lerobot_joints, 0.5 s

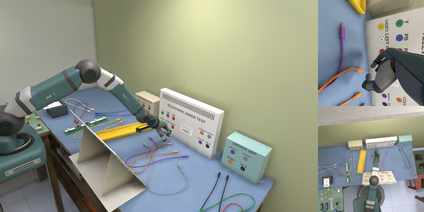R joints 16 57 85 -12 -50, 736 -215 47, 22 -55 -81, 93 37 0, 12, tips 18 28 106, 17 67 108, 7 44 74. Torso joints 623. Base. Camera -24 -836 720, 66 62 -43, 70 -71 5
{"j1.pos": 16.3, "j2.pos": 56.8, "j3.pos": 85.2, "j4.pos": -12.0, "j5.pos": -50.2, "grip.pos": 13, "thumb_x.pos": 17.6, "thumb_y.pos": 27.8, "thumb_z.pos": 106.2, "index_x.pos": 17.3, "index_y.pos": 66.7, "index_z.pos": 107.6, "middle_x.pos": 6.7, "middle_y.pos": 43.5, "middle_z.pos": 73.6, "t1.pos": 622.7, "forward.pos": 0.0, "left.pos": 0.0, "turn_left.pos": 0.0}

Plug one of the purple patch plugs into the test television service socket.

{"j1.pos": 16.2, "j2.pos": 51.8, "j3.pos": 89.7, "j4.pos": -11.1, "j5.pos": -49.8, "grip.pos": 13, "thumb_x.pos": 17.1, "thumb_y.pos": 27.2, "thumb_z.pos": 106.1, "index_x.pos": 17.5, "index_y.pos": 67.1, "index_z.pos": 107.4, "middle_x.pos": 6.7, "middle_y.pos": 43.6, "middle_z.pos": 73.7, "t1.pos": 622.8, "forward.pos": 0.2, "left.pos": 0.0, "turn_left.pos": 0.0}
